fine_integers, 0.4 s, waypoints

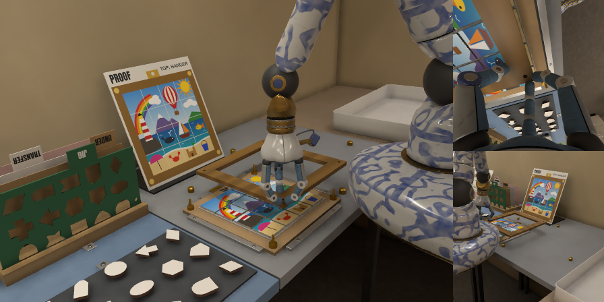R 277 261 898, -8 7 -99, -75 66 11, 29, tips 0 -42 146, 11 8 144, -9 8 145. Base. Camera -232 837 1321, 71 -60 -37, -66 -75 -6
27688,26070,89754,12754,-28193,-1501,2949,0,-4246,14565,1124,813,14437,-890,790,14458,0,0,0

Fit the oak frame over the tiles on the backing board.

24708,31944,89639,12940,-28242,-1310,1451,0,-998,13450,-1877,-1090,11843,2121,-1248,11682,5,1,-1
